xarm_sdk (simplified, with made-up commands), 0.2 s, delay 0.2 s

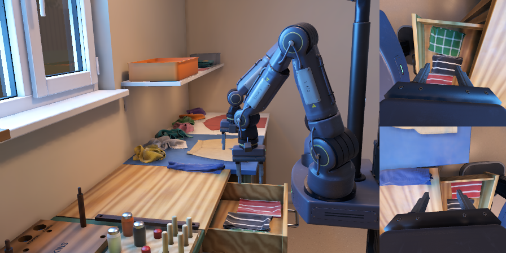R 427 -209 883, 6 0 -100, -100 0 -6, 70. L 320 106 863, -5 0 -100, 100 1 -5, 63. Base. Camera 196 1355 1353, 25 -94 -23, -97 -25 -4
right.set_servo_cartesian([426.6, -209.0, 882.9, -176.8, -0.1, -89.9])
right.set_gripper_position(537)
left.set_servo_cartesian([319.5, 106.1, 862.7, -177.0, 0.0, 90.3])
left.set_gripper_position(490)
base.move(0.0, 0.0, 0.0)

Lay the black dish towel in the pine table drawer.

right.set_servo_cartesian([426.5, -209.0, 883.0, -176.8, -0.1, -89.9])
left.set_servo_cartesian([340.8, 171.7, 895.4, -178.8, 0.1, 90.3])
base.move(-0.1, 0.0, 0.0)
